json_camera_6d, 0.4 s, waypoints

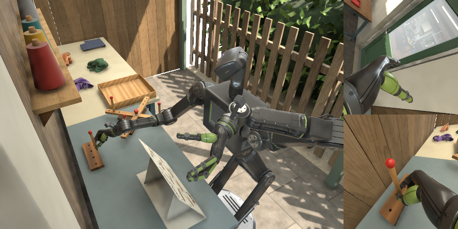R -446 183 1496, -52 85 5, -66 -45 60, 3, tips 15 35 124, 16 61 125, 7 45 63, -10 42 56, -22 42 51. L 38 108 687, -97 17 -15, -22 -81 54, 96, tips 15 12 123, 21 -106 124, 4 -106 125, -13 -107 122, -28 -104 102. Base. Camera 1151, -2 -80 -60
{"right": {"position": [-0.446, 0.183, 1.496], "rotation": [-0.534, -0.276, -0.799, -0.665, -0.447, 0.599], "gripper": 0.003, "thumb": [0.015, 0.035, 0.124], "index": [0.016, 0.061, 0.125], "middle": [0.007, 0.045, 0.063], "ring": [-0.010, 0.042, 0.056], "little": [-0.022, 0.042, 0.051]}, "left": {"position": [0.038, 0.108, 0.687], "rotation": [0.028, -0.559, -0.829, -0.224, -0.812, 0.540], "gripper": 0.096, "thumb": [0.015, 0.012, 0.123], "index": [0.021, -0.106, 0.124], "middle": [0.004, -0.106, 0.125], "ring": [-0.013, -0.107, 0.122], "little": [-0.028, -0.104, 0.102]}, "base": [0.000, 0.000, 0.000]}

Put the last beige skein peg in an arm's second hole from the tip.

{"right": {"position": [-0.433, 0.048, 1.561], "rotation": [-0.581, -0.305, -0.755, -0.566, -0.514, 0.644], "gripper": 0.000, "thumb": [0.017, 0.049, 0.119], "index": [0.017, 0.049, 0.121], "middle": [0.007, 0.045, 0.063], "ring": [-0.010, 0.042, 0.056], "little": [-0.021, 0.041, 0.051]}, "left": {"position": [0.038, 0.108, 0.687], "rotation": [0.028, -0.559, -0.829, -0.224, -0.812, 0.539], "gripper": 0.096, "thumb": [0.015, 0.012, 0.123], "index": [0.021, -0.106, 0.124], "middle": [0.004, -0.106, 0.125], "ring": [-0.013, -0.107, 0.122], "little": [-0.028, -0.104, 0.102]}, "base": [0.000, 0.000, 0.000]}
